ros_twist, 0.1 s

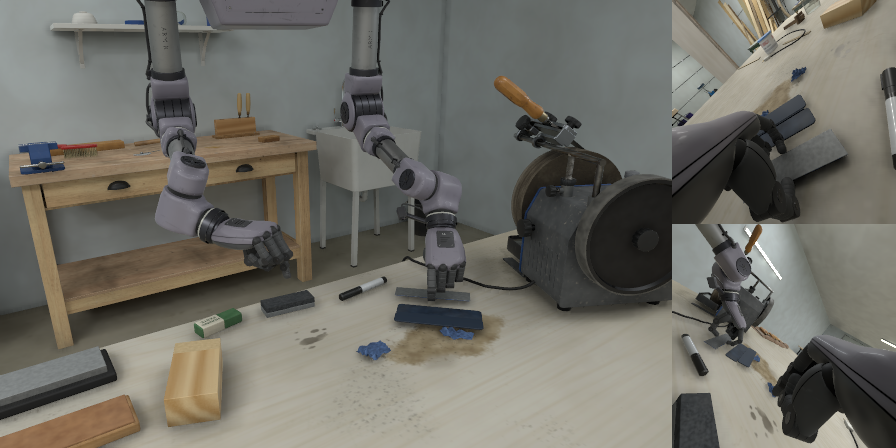R 342 -82 103, 32 42 -85, 52 67 53, 0, tips 21 44 80, 20 47 125, 5 44 74, -11 40 66, -27 38 60. L 352 226 4, 0 0 -100, -90 43 0, 19, tips 15 -22 108, 23 -69 109, 5 -45 63, -12 -42 56, -28 -39 51. Base. Camera 1135 -275 468, -89 33 -32, 35 94 -2

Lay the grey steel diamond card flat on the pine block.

right_twist: {linear: {x: 0.001, y: -0.051, z: 0.064}, angular: {x: 0.00, y: 0.00, z: 0.00}}
right_gripper: {position: 0.000}
right_thumb: {thumb_x: 0.000, thumb_y: 0.000, thumb_z: 0.000}
right_index: {index_x: 0.000, index_y: 0.000, index_z: 0.000}
right_middle: {middle_x: 0.000, middle_y: 0.000, middle_z: 0.000}
right_ring: {ring_x: 0.000, ring_y: 0.000, ring_z: 0.000}
right_little: {little_x: 0.000, little_y: 0.000, little_z: 0.000}
left_twist: {linear: {x: -0.003, y: -0.001, z: 0.072}, angular: {x: 0.00, y: 0.00, z: 0.00}}
left_gripper: {position: 0.004}
left_thumb: {thumb_x: 0.000, thumb_y: 0.000, thumb_z: 0.000}
left_index: {index_x: 0.000, index_y: 0.000, index_z: 0.000}
left_middle: {middle_x: 0.000, middle_y: 0.000, middle_z: 0.000}
left_ring: {ring_x: 0.000, ring_y: 0.000, ring_z: 0.000}
left_little: {little_x: 0.000, little_y: 0.000, little_z: 0.000}
cmd_vel: {linear: {x: 0.000, y: 0.000}, angular: {z: 0.00}}
